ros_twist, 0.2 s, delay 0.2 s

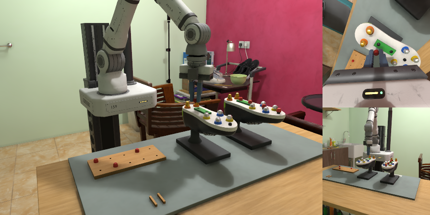R 564 128 209, -1 0 -100, 84 54 -1, 14. Base. Camera 1236 -423 445, -82 49 -30, 52 85 -2

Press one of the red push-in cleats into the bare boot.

twist: {linear: {x: -0.001, y: 0.006, z: -0.025}, angular: {x: 0.01, y: 0.00, z: 0.05}}
gripper: {position: 0.000}
cmd_vel: {linear: {x: 0.000, y: 0.000}, angular: {z: 0.00}}
